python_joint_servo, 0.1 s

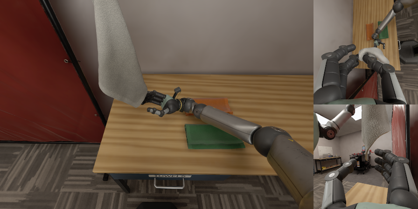R joints 51 26 -79 66 4 81 157, 522 37 1001, -33 85 41, 93 37 0, 44, tips 0 -32 145, 23 30 147, 0 30 147, -23 30 147. L joints 153 36 -108 77 -75 58 139, 527 138 1447, 27 -59 -76, -92 9 -39, 0, tips 0 1 141, 23 -33 147, 0 -14 148, -23 -24 147. Torso joints 721. Base. Head 0 49. Camera 133 1 1445, 66 0 -75, 0 -100 0
right.servo_j([0.898, 0.458, -1.381, 1.157, 0.065, 1.411, 2.742])
right.gripper.move(0.044)
right.move_thumb(0.000, -0.032, 0.145)
right.move_index(0.023, 0.030, 0.147)
right.move_middle(0.000, 0.030, 0.147)
right.move_ring(-0.023, 0.030, 0.147)
left.servo_j([2.677, 0.635, -1.892, 1.350, -1.304, 1.016, 2.421])
left.gripper.move(0.000)
left.move_thumb(0.000, 0.001, 0.141)
left.move_index(0.023, -0.033, 0.147)
left.move_middle(0.000, -0.014, 0.148)
left.move_ring(-0.023, -0.024, 0.147)
torso.move(0.721)
base.move(0.000, 0.000, 0.000)
head.move(0.001, 0.850)

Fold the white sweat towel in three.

right.servo_j([0.832, 0.427, -1.281, 1.162, 0.067, 1.435, 2.769])
right.move_middle(0.000, 0.031, 0.147)
left.servo_j([2.739, 0.572, -1.991, 1.280, -1.271, 1.104, 2.409])
left.move_thumb(0.000, -0.009, 0.135)
left.move_middle(0.000, 0.003, 0.141)
head.move(0.001, 0.852)
